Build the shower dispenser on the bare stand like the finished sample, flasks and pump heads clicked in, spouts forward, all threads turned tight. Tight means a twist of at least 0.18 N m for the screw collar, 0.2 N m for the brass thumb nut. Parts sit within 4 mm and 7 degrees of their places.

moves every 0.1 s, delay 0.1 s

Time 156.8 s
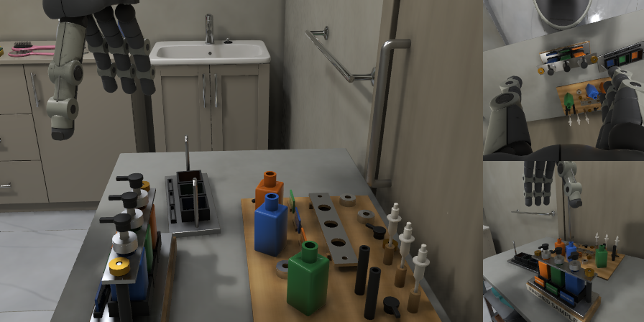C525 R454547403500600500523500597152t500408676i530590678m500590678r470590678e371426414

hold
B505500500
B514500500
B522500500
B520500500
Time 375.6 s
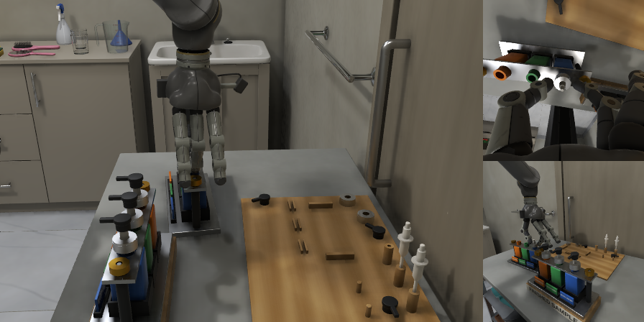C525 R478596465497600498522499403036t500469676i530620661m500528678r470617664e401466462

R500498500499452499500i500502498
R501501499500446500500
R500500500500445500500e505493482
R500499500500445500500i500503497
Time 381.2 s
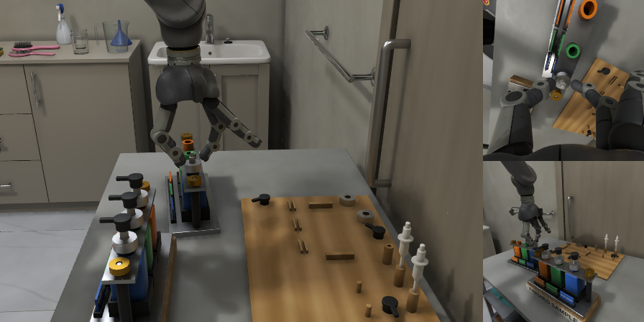C525 R477595465504600501586496550028t500473676i530620661m500524677r470620661e405459444

R500500500500449501500i500503497r500505496
R500500499500449500500r500505496
R500500499500450500500i500501499
R500499500500466500500i500503497e504501495
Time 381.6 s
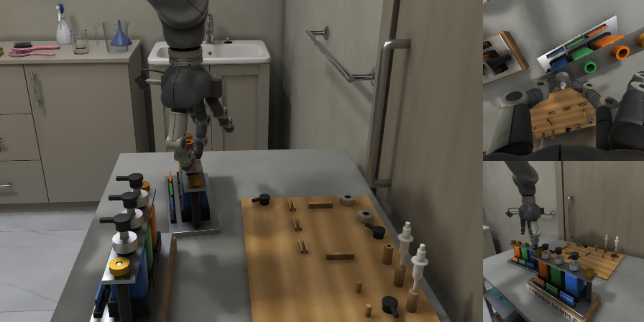C525 R477595465501600503525497597028t500473676i530623659m500524677r470623658e408459437

hold
R500500501500498500500
hold
R500500499
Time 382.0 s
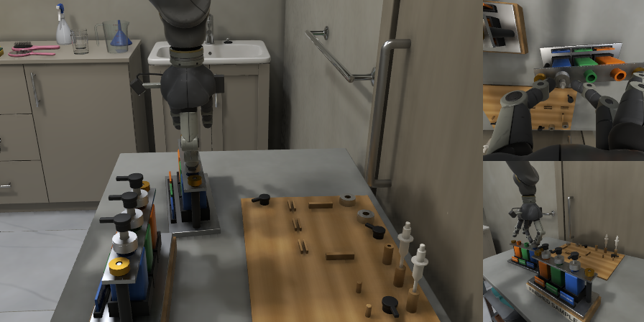C525 R477595466500600503494497600028t500473676i530622659m500524677r470624658e409459436

Rt500502500i500503498m500499500r500501499
R500503500t500503499i500502498m500497499
R500506500500502500500t500501500i500502498m500500501
R500506500500519500500t500503499i500500499m500495499r500501499
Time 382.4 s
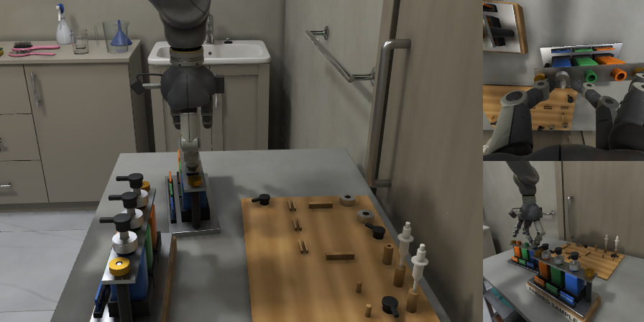C525 R477595466500600503495497600026t500474676i530623658m500523677r470623659e409459436

R499503500500541500500t500504499i500496503m500495499r500499501
R499502501500552500500i500494505m500494498r500498502
R499502501501554500500i500496504r500498502
R499502501501554500500i500496504r500498502
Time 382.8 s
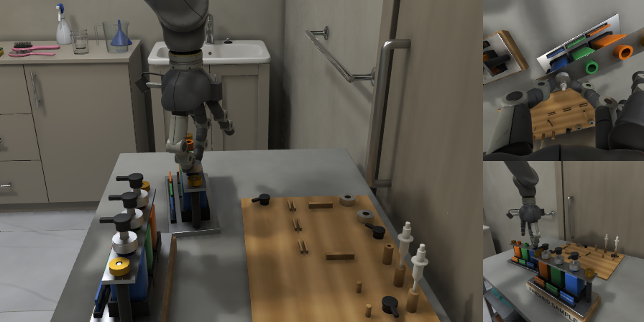C525 R477596465502600502544497590024t500475675i530621660m500522677r470622660e408460440

R500501501500554500500i500495504e491502520
R500502501500554500500i500497502
R500502501500554499500
R500501501500555499500i500499501r500499500
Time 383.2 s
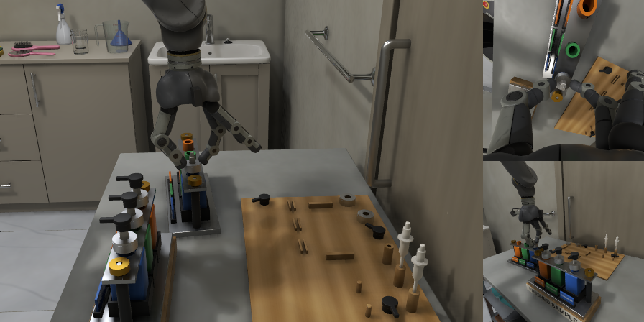C525 R477597465503600501596497529024t500475675i530615665m500522677r470619662e405460447

R500502501500555500500
R500502501500554500500r500498501
R500501501500554499500i500499500r500496503e492509524
R500502500500554499500i500501499
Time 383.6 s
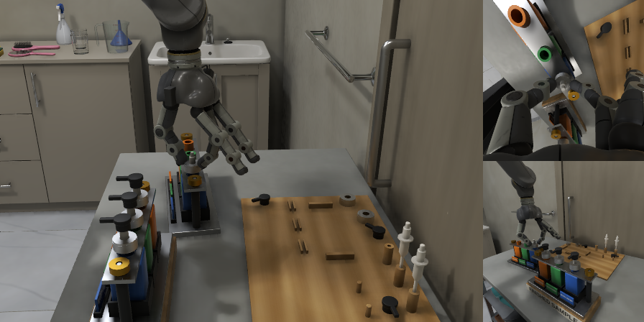C525 R477597465503600498586497449024t500475675i530615665m500522677r470618662e402462455

R501502501500554500500i500500499
R501502500500555500500
R500502500500553500500
R500501500500536499500
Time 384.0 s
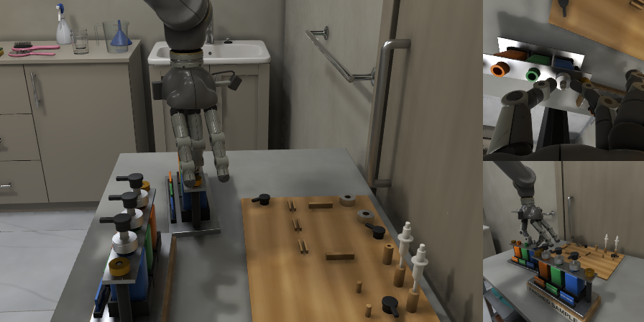C525 R477597465500600497520497402024t500475675i530614665m500523677r470614665e399467465

Re497506511
R501501499499503500500
hold
R500501500500500500500
